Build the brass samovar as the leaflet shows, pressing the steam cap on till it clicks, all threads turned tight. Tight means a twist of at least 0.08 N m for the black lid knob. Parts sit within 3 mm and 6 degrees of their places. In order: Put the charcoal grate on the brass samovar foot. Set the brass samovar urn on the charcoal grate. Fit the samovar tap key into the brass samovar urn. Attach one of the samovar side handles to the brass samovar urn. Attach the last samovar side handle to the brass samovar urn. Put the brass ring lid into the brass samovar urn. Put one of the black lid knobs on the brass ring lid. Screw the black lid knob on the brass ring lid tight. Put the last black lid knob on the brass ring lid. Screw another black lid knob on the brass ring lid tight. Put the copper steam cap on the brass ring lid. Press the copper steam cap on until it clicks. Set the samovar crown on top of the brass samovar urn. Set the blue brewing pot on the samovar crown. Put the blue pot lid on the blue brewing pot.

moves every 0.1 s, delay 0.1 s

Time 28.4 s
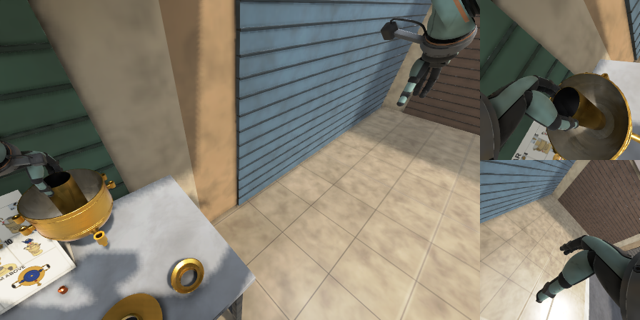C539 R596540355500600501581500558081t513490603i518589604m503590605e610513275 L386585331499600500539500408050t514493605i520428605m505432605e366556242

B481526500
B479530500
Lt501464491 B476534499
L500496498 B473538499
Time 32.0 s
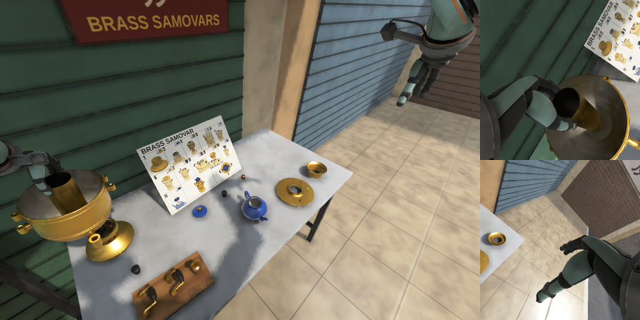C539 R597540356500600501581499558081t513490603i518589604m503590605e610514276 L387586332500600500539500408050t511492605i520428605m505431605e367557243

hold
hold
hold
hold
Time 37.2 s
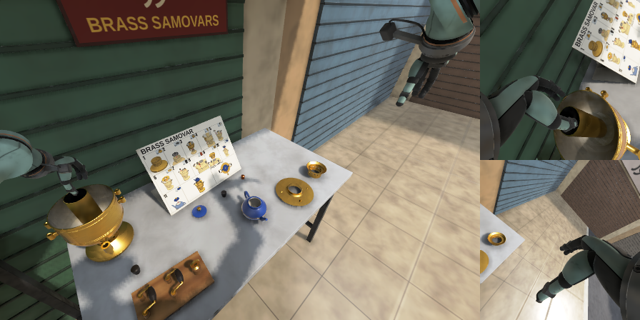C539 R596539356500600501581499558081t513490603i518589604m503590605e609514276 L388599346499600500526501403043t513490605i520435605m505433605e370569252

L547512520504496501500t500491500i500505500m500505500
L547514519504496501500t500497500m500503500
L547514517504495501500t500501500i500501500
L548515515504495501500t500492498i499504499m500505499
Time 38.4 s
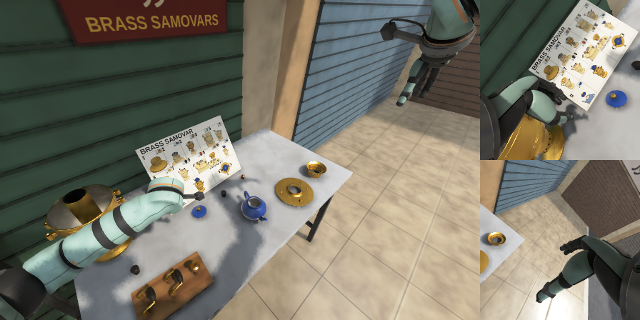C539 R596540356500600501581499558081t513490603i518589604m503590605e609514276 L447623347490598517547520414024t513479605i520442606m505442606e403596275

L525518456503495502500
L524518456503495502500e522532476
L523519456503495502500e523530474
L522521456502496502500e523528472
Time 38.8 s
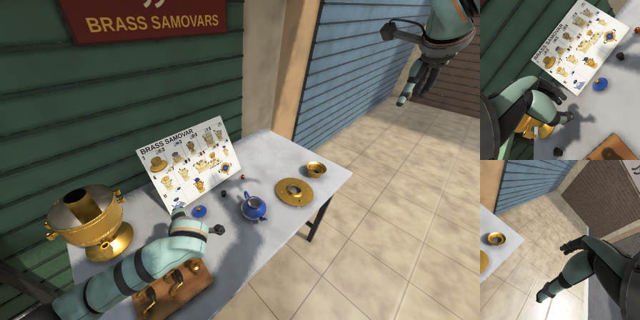C539 R596540356500600501581499558081t513490603i518589604m503590605e609514276 L457630331487597521552525418024t513479605i520442606m505442606e412611266

L521524459502496502500e523526468
L515527470e518519473
L508527481501498501500e507510484
L503517491
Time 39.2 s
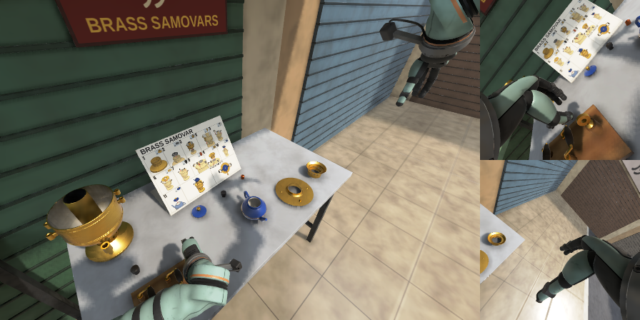C539 R596540356500600501581500558081t513490603i518589604m503590605e609514276 L466643314483596524556529422024t513479605i520442606m505442606e421622253

hold
L499500499
hold
hold
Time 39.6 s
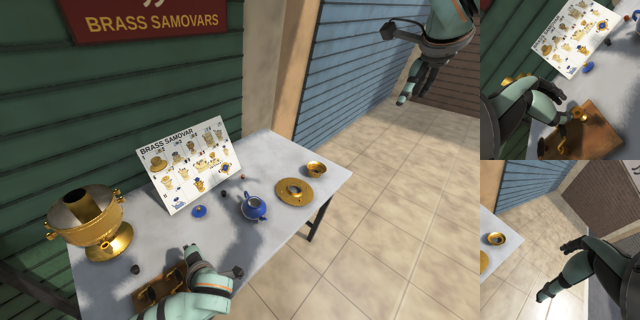C539 R596540356500600501581499558081t513490603i518589604m503590605e609514276 L467646312482596524556530423024t513479605i520442606m505442606e422623251

hold
hold
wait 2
L498507502500499499500
L496515504
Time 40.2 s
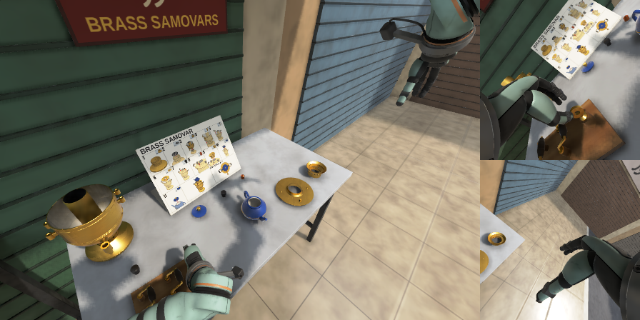C539 R596539356500600501581499558081t513490603i518589604m503590605e609514276 L467646312482596524556529423024t513479605i520442606m505442606e422623251

L495517504500499500500
L495516503
L496513502
L497510501e495495506
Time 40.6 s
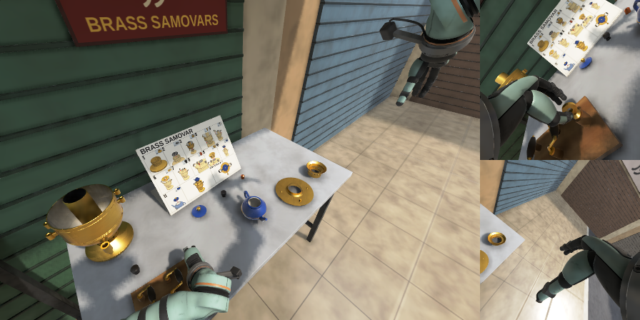C539 R596539356500600501581499558081t513490603i518589604m503590605e609514276 L465653314482596523558529424024t513479605i520442606m505442606e420622252

L498505500e497496505
hold
hold
hold
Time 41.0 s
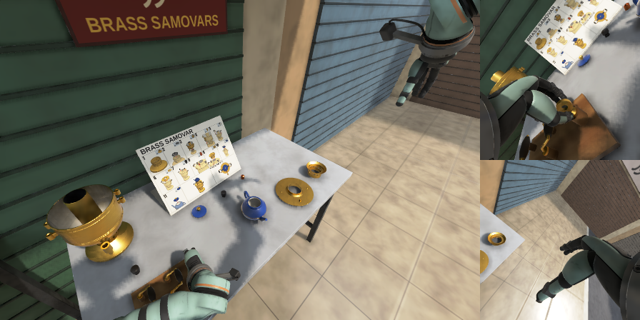C539 R596540356500600501581499558081t513490603i518589604m503590605e609514276 L465657315482596523558529424024t513479605i520442606m505442606e419621254

hold
Lt500495500i500507500m500506500
hold
Lt500495500i500507499m500506499
Lt500495500i500507499m500506499
Lt500496500i500506500m500506500
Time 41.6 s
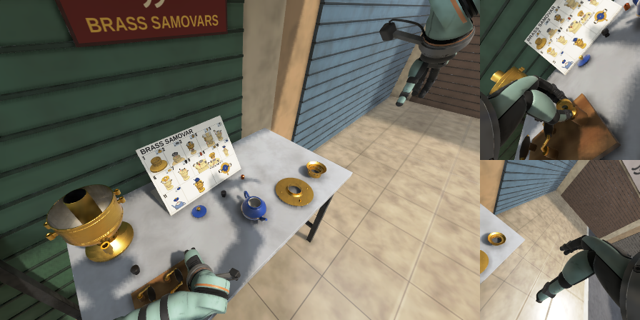C539 R596540356500600501581499558081t513490603i518589604m503590605e609514276 L465657315482596523558529424014t513475605i520449606m505448606e419621253

Lt500496500i500505500
Lt500495500i500505500m500505500
Lt500499500m500506500
Lt500496499i499502499m500502499
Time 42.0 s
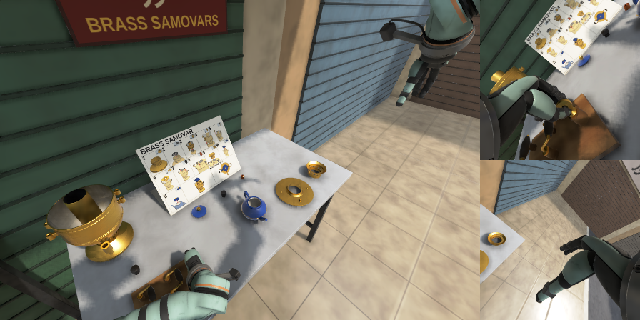C539 R596540356500600501581499558081t513490603i518589604m503590605e609514276 L465657315482596523558529424004t513471605i520455606m505453606e419621253

Lt501492497i499504498m500502498
Lt501490496m500502497
Lt501490497i499505498m500504498
Lm500505498
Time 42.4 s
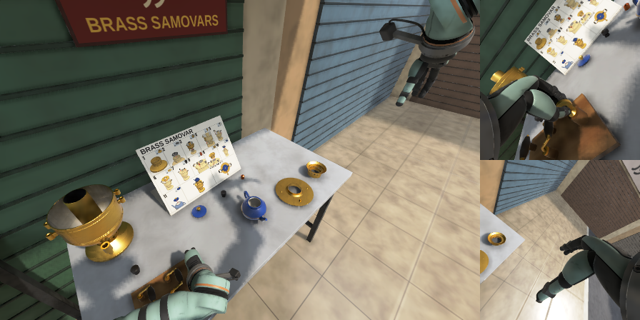C539 R596540356500600501581499558081t513490603i518589604m503590605e609514276 L465657315482596523558529424002t513469604i520455606m505454605e419621253

Lt501492498i498506498
hold
L499492500
L499481500
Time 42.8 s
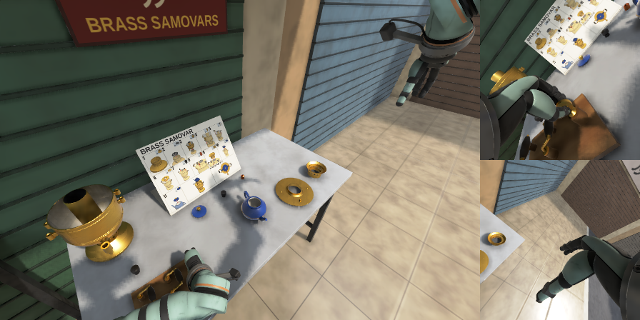C539 R596540356500600501581499558081t513490603i518589604m503590605e609514276 L465656315482596523558529424001t513469604i520456606m506455605e419621253

L494471499
L483464500500499500500e492499497
L471465501500498500500e483496497
L460469502501498500500e475493494
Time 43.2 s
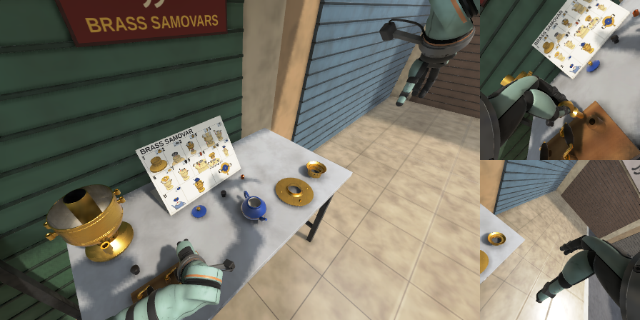C539 R596540356500600501581500558081t513490603i518589604m503590605e609514276 L460643315483596523558528424000t513468604i519457605m506456605e417621252

L454474502501498501500e469490493
L452477502500497501500e467487493
L452479502500496500500e467484493
L452479502500496500500e465481492
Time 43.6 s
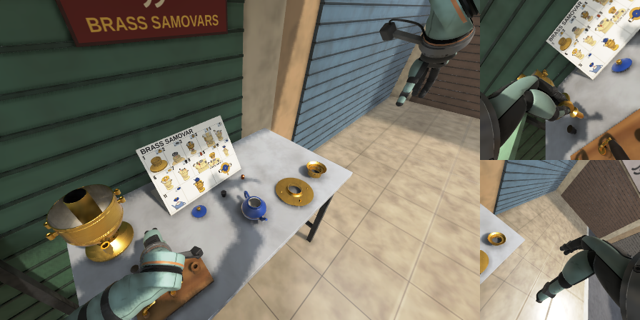C539 R596540356500600501581499558081t513490603i518589604m503590605e609514276 L440633317482596522561529426000t513468604i519457605m506456605e404617249

L451480502500497501500e464478491
L451481502500497501500e464475490
L450483502501497501500e464470488
L449485502501497500500e465466486
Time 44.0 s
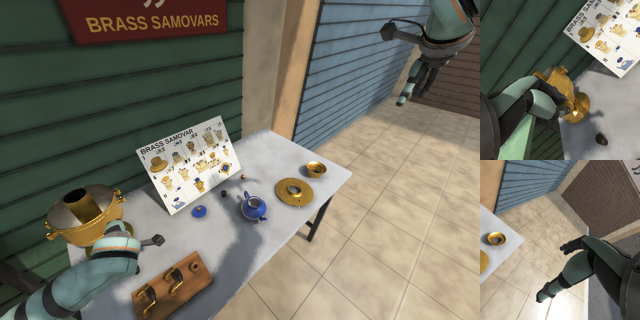C539 R596540356500600501581499558081t513490603i518589604m503590605e609514276 L419624318481596521564529429000t513468604i519457605m506456605e389607245

L457494502500498500500e472470486
L471508501e484481488
L484512500500499501500e493492493
L494506499
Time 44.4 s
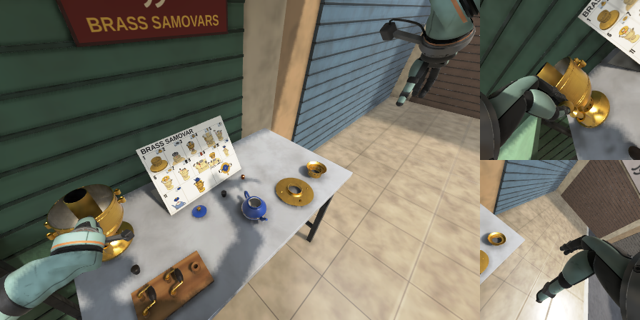C539 R596539356500600501581499558081t513490603i518589604m503590605e609514276 L403625319480596521566529431000t513468604i519457605m506456605e377595238

L499501499
hold
hold
hold
L499501499499498501500
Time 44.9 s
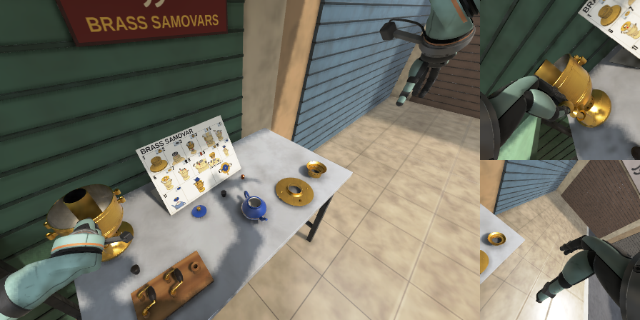C539 R596539356500600501581499558081t513490603i518589604m503590605e609514276 L402626319480596521566529431000t513468604i519457605m506456605e376594237

L497504499498496502500
L498506499
L499508500
L497510501
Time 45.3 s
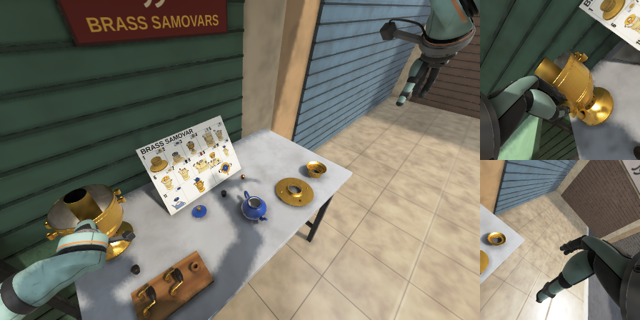C539 R596539356500600501581499558081t513490603i518589604m503590605e609514276 L401628319477596519568529433000t513467604i519457605m506455605e377596238

L496510502t500495498m499504498
L496512502499500500500
L496514502
L495513503
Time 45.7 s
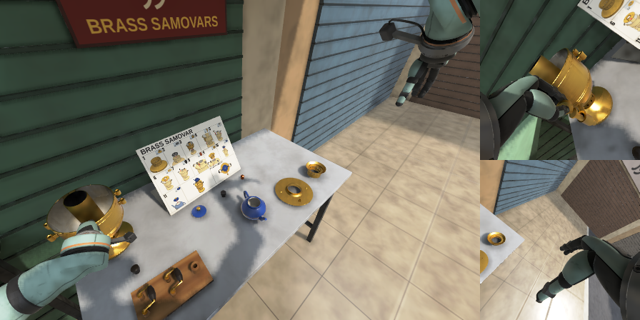C539 R596540357500600501581500558081t513490603i518589604m503590605e608514278 L400630321476595519568530433000t513466603i520456606m505455606e376597240

hold
hold
L494512503
hold
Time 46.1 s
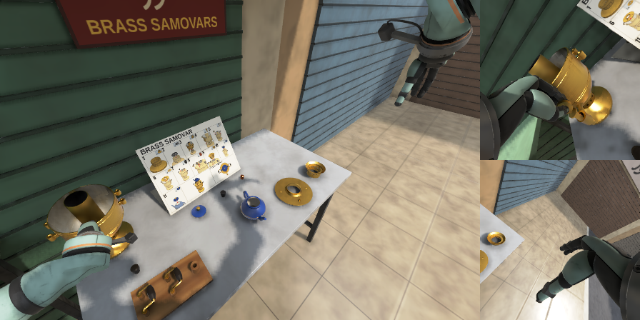C539 R596540357500600501581499558081t513490603i518589604m503590605e607514278 L399631321476595519568531433000t512466603i520456606m505455606e376597240

hold
L495505503
L495500503
L495495503e497495503
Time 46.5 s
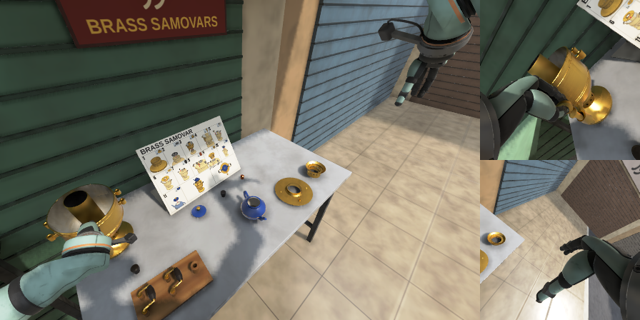C539 R596540357500600501581499558081t513490603i518589604m503590605e608514278 L399630320476595519568531433000t512466603i520456605m505456606e376597240

L496492503e497494503
L497494502t501493498i500503499m500502498
hold
hold
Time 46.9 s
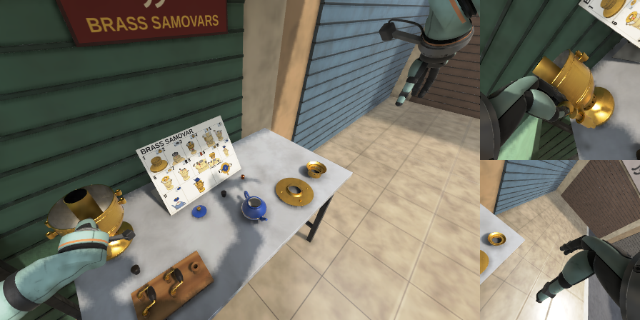C539 R596540356500600501581499558081t513490603i518589604m503590605e609514276 L400628320477596518568529433000t512467603i520457605m505456605e377596239

hold
hold
hold
hold
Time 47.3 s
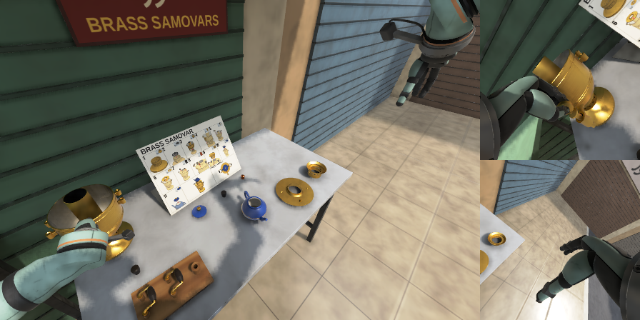C539 R596539356500600501581499558081t513490603i518589604m503590605e609514276 L399628320477596518568529433000t513467603i520457605m505455605e377595239

hold
L500502498502497498500
L499505497504495496500
L498506498
L499507499
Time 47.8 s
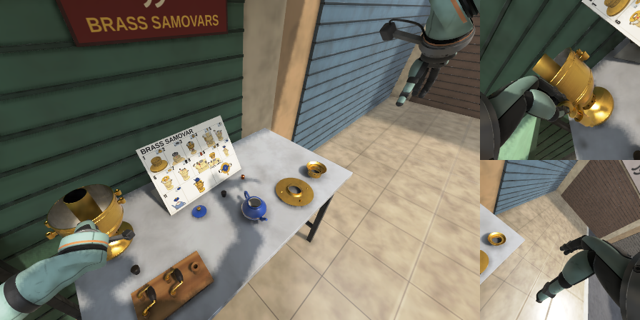C539 R596540356500600501581499558081t513490603i518589604m503590605e609514276 L400629320478596519571529435000t513466603i520457605m505455605e378597238

L499507500
L500505500
L500502499
hold
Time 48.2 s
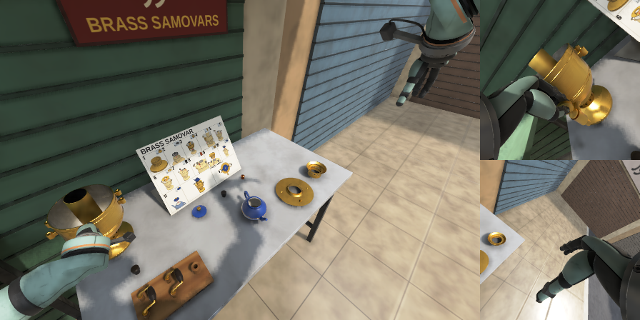C539 R596540356500600501581499558081t513490603i518589604m503590605e609514276 L399633320479596520572529437000t513467603i520457605m505455605e378598237

L500499499501500500500
hold
hold
Lt500503500i500498500m500498500
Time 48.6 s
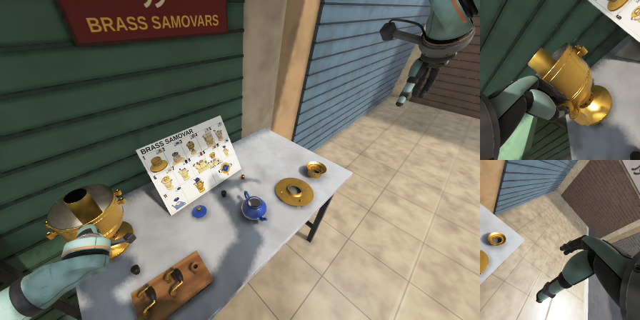C539 R596540356500600501581499558081t513490603i518589604m503590605e609514276 L399633320479596521572529437000t513467603i520457605m505455605e378598237

hold
Lt501503500m501498500
Lt501503500i500498501m501498500
Lt501504500i500499500m500499500
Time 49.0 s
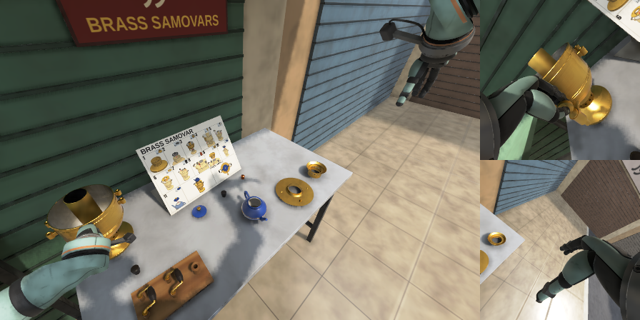C539 R596540356500600501581499558081t513490603i518589604m503590605e609514276 L399633320479596521572529437002t513469603i520455606m506453605e378598237

Lt500505500
Lt498505501i500501500m500501500
Lt498506501m500501500
Lt498505500
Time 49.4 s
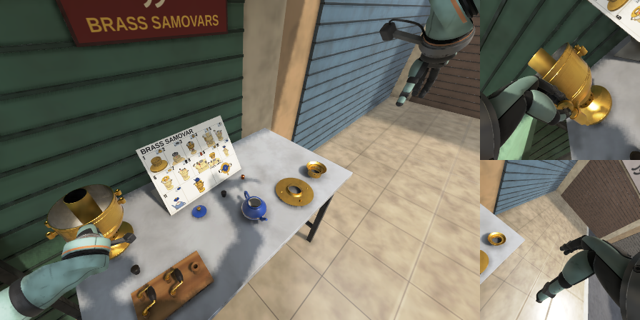C539 R596540356500600501581499558081t513490603i518589604m503590605e609514276 L399633320479596521572529437008t513474603i520454606m506452605e378598237

Lt499504500
Li501500500
Lt500501500
L500497499i500499500
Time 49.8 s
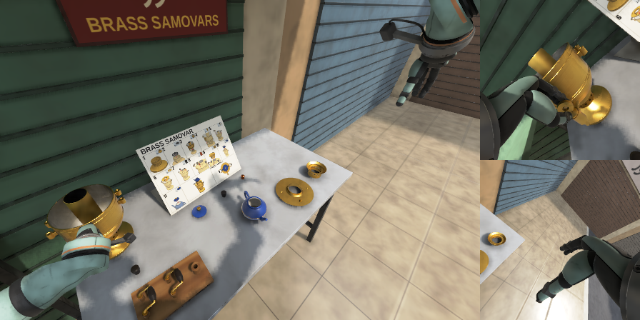C539 R596540356500600501581499558081t513490603i518589604m503590605e609514276 L399633320479596521572529437012t511479604i521454606m506453605e378598237

L501488498
L503478496500501500500i499500500e497495502
L509476492498507500500i500501500e492488500
L515479488497514499500i499499500m499500500
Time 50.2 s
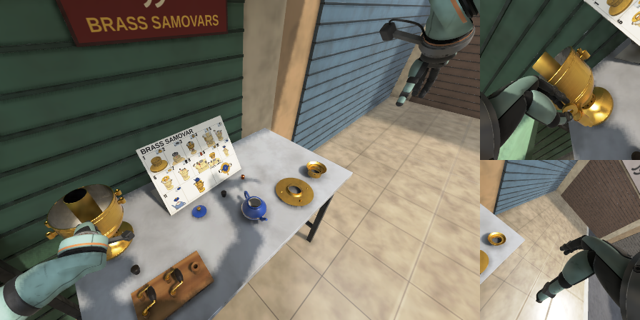C539 R596540356500600501581499558081t513490603i518589604m503590605e609514276 L400629320480596521571529436013t511479604i521453606m506453605e377597237

L520489486496519499500t500501500i500498500
L521500485495523499500m499499500
L520505486494524499500i499498500
L519507487494524499500
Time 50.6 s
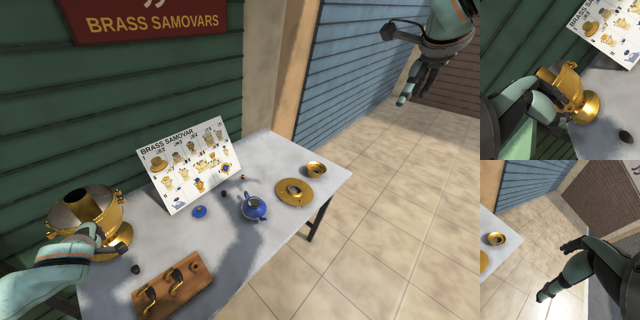C539 R596540356500600501581499558081t513490603i518589604m503590605e609514276 L408624314486597520552524418014t511479604i520452606m505453605e372588234

L519508488495525500500m499500500
L518508488495525500500i499500500
L517508489495525501500
L517507489495525502500
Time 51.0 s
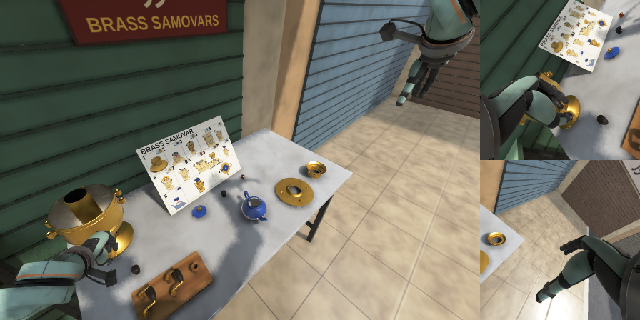C539 R596540356500600501581499558081t513490603i518589604m503590605e609514276 L416628309493598516518517403015t511480604i519451606m504452605e368580230

L517508490495525502500i499500500e495483503
L517509490495525502500
L516509490495524503500
L517509489496524503500
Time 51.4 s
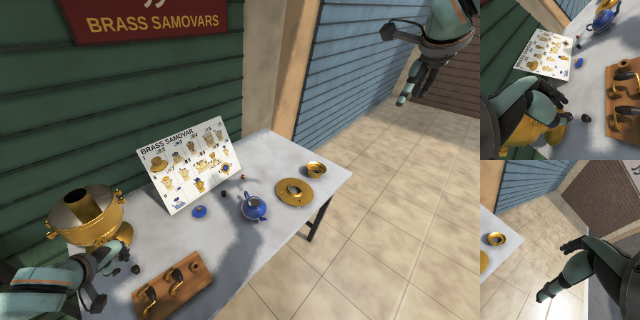C539 R596540356500600501581499558081t513490603i518589604m503590605e609514276 L424632304494599511480510402015t511480604i518451606m504452605e366573231

L518510489496525503500
L518511488497525504500
L518513488497525504500
L518516489497524504500
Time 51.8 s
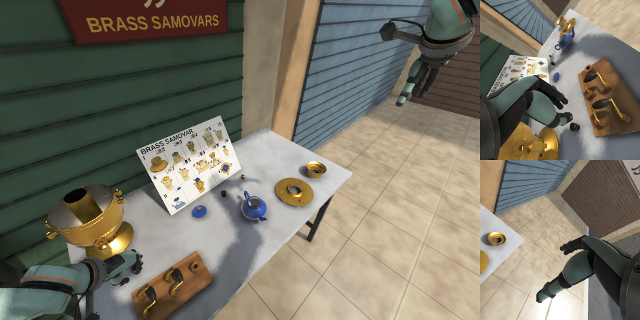C539 R596540356500600501581499558081t513490603i518589604m503590605e609514276 L432637300491599508445502416015t511480604i518451606m504452605e366572234

L516520490498521504500
L512522492499518503500
L506514495499511502500
hold
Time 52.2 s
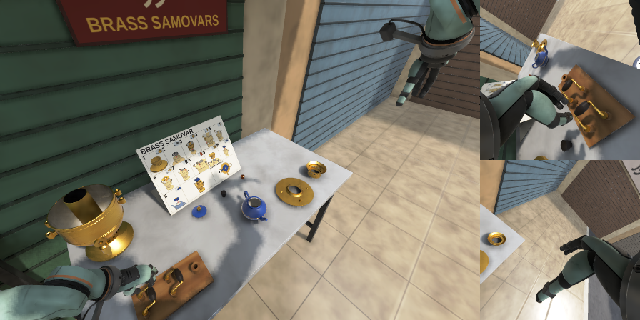C539 R596540356500600501581499558081t513490603i518589604m503590605e609514276 L438646296488599509421496438015t511480604i518451606m504452605e368575240

hold
L500499499
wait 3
Li501495500m500495500
Lt501500501m501495500
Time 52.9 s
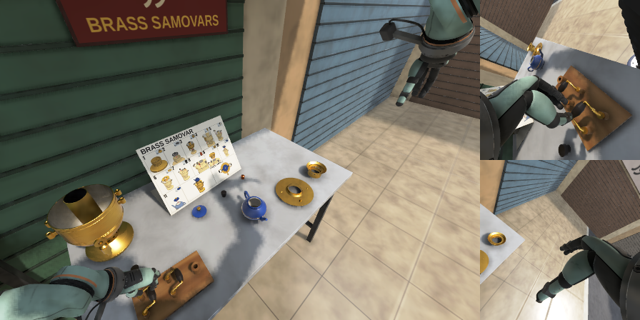C539 R596540356500600501581499558081t513490603i518589604m503590605e609514276 L439648295488599508420495441015t511480604i518451606m504452605e368576240

Lt501506501i502490500m501490500
Lt501511501i501487500m501490500
Lt501516500i501485499m501486500
Lt500517500i500487500m501484500
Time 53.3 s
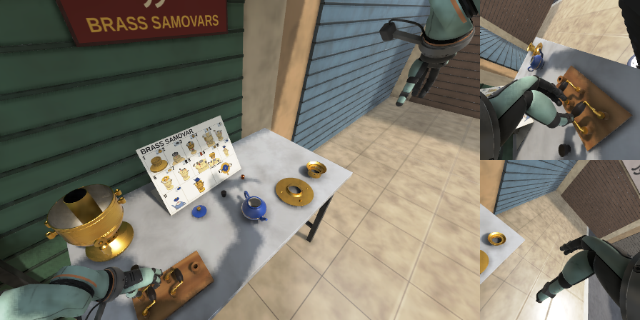C539 R596540356500600501581499558081t513490603i518589604m503590605e609514276 L439648295488599508420495441026t512483605i519444606m505445605e368576240

Lt500517499i500483499m500481500
Lt500514499i500482500m500483501
Li500484498m500483499
Lt500506499m500489499
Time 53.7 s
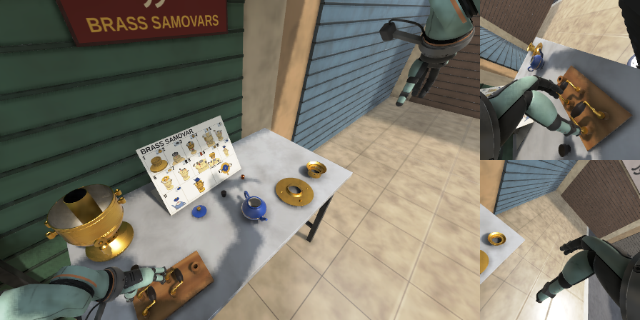C539 R596540356500600501581499558081t513490603i518589604m503590605e609514276 L439648295488599508420495441066t512503605i520424606m505424606e368576240

Li500497499
hold
L500505499t500494501i501504500m500507500
L499517499501499500500t500489501i500511500m500513500
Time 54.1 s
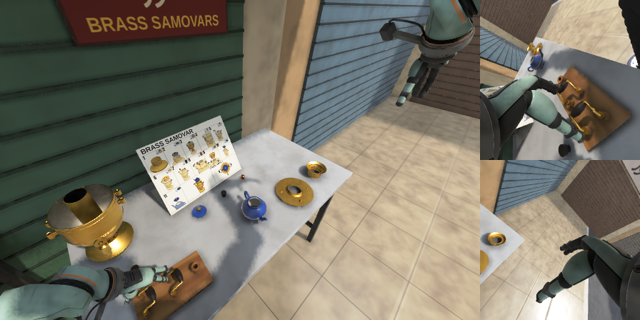C539 R596540356500600501581499558081t513490603i518589604m503590605e609514276 L439648295488599508420495441081t512510603i520412605m505411605e368576240

L499522499t500486501i500512500m500513500
L500519499500499500500t500488500i500511500m500512500
L500512499t500488500i500512500m500512500
L500505499t500488500i500511500m500512500
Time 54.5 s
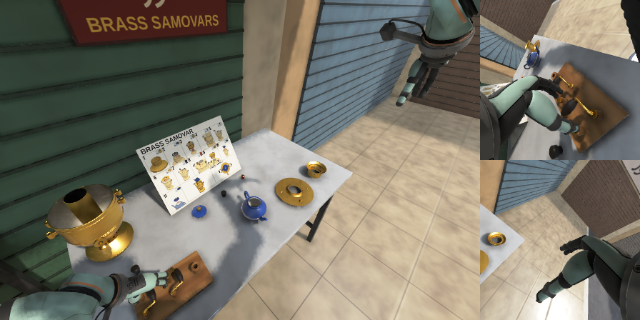C539 R596540356500600501581499558081t513490603i518589604m503590605e609514276 L438656295488599508420495440059t513497605i520426605m505425605e370582239

Lt500495500i500502500m500502500
Lt500499500i500501500m500501500
Lt500497500i500502500m500502500
Lt500497500
